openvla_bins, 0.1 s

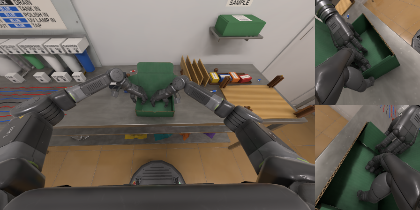R 13 3 691, -1 58 81, -100 -7 4, 59, tips 16 8 124, 21 81 125, 4 82 125, -12 83 122, -27 86 109. L -118 -16 673, -4 59 81, -100 -4 -2, 22, tips 15 -31 124, 21 -66 125, 4 -68 125, -12 -65 122, -27 -66 109. Base. Head -1 51. Camera 574, 0 -59 -80

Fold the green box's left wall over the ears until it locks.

128 128 128 128 128 128 150 128 128 128 128 128 128 128 128 128 128 128 128 128 128 128 127 130 130 128 133 124 11 128 127 128 128 129 128 128 128 128 128 129 128 128 129 128 128 128 128 128 128
